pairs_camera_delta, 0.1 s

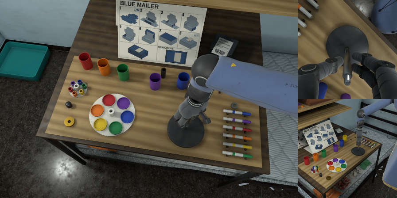R 163 82 942, 1 44 90, -88 43 -20, 17, tips 0 -21 177, 15 19 179, -15 19 178. Base. Camera 1797, -1 -44 -90

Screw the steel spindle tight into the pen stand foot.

position x=-2 y=+2 z=-1 rotation rx=-0.3 ry=-10.5 rz=-21.0 grip=+1 thumb thumb_x=+0 thumb_y=+0 thumb_z=+0 index index_x=+0 index_y=+0 index_z=+0 middle middle_x=+0 middle_y=-1 middle_z=+0
